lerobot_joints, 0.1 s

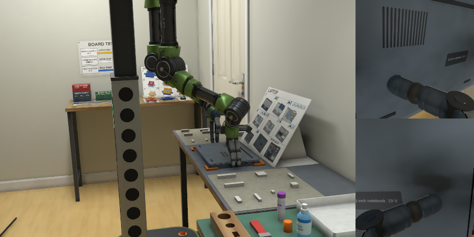R joints 45 -9 79 34 -105 44, 287 -322 831, 0 14 -99, -1 -99 -14, 44, tips 0 17 128, 12 78 145, -12 78 145. L joints -39 -9 72 93 -49 67, 290 -133 864, 0 -57 -82, -1 -82 57, 45, tips 0 -17 128, 12 -79 145, -12 -79 144. Torso joints 830. Base. Camera -189 -1843 1327, 16 96 -20, 98 -18 -4
{"right_j1.pos": 44.8, "right_j2.pos": -8.8, "right_j3.pos": 78.7, "right_j4.pos": 33.8, "right_j5.pos": -104.8, "right_j6.pos": 44.2, "right_grip.pos": 35, "right_thumb_x.pos": 0.0, "right_thumb_y.pos": 17.2, "right_thumb_z.pos": 127.6, "right_index_x.pos": 11.5, "right_index_y.pos": 78.2, "right_index_z.pos": 145.1, "right_middle_x.pos": -11.5, "right_middle_y.pos": 77.9, "right_middle_z.pos": 144.8, "left_j1.pos": -38.6, "left_j2.pos": -8.6, "left_j3.pos": 71.7, "left_j4.pos": 92.7, "left_j5.pos": -49.4, "left_j6.pos": 67.2, "left_grip.pos": 36, "left_thumb_x.pos": 0.0, "left_thumb_y.pos": -17.0, "left_thumb_z.pos": 127.8, "left_index_x.pos": 11.5, "left_index_y.pos": -79.1, "left_index_z.pos": 144.9, "left_middle_x.pos": -11.5, "left_middle_y.pos": -79.1, "left_middle_z.pos": 143.8, "t1.pos": 830.0, "forward.pos": 0.0, "left.pos": 0.0, "turn_left.pos": 0.0}

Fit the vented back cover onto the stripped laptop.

{"right_j1.pos": 44.8, "right_j2.pos": -8.8, "right_j3.pos": 78.7, "right_j4.pos": 33.8, "right_j5.pos": -104.8, "right_j6.pos": 44.2, "right_grip.pos": 35, "right_thumb_x.pos": 0.0, "right_thumb_y.pos": 16.8, "right_thumb_z.pos": 128.1, "right_index_x.pos": 11.5, "right_index_y.pos": 78.5, "right_index_z.pos": 144.9, "right_middle_x.pos": -11.5, "right_middle_y.pos": 78.3, "right_middle_z.pos": 144.6, "left_j1.pos": -38.7, "left_j2.pos": -8.5, "left_j3.pos": 70.9, "left_j4.pos": 95.0, "left_j5.pos": -49.8, "left_j6.pos": 65.1, "left_grip.pos": 35, "left_thumb_x.pos": 0.0, "left_thumb_y.pos": -16.3, "left_thumb_z.pos": 127.8, "left_index_x.pos": 11.5, "left_index_y.pos": -78.2, "left_index_z.pos": 144.7, "left_middle_x.pos": -11.5, "left_middle_y.pos": -78.6, "left_middle_z.pos": 144.1, "t1.pos": 830.0, "forward.pos": 0.0, "left.pos": 0.1, "turn_left.pos": 0.0}
